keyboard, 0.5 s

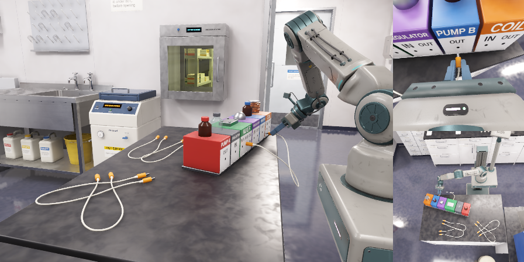R 341 297 1189, -62 71 34, 48 0 88, 12. Base. Camera 1203, 0 24 97, 100 -1 0

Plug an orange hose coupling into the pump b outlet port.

> a21 r2 w12 x12 B 0 0 -0.1
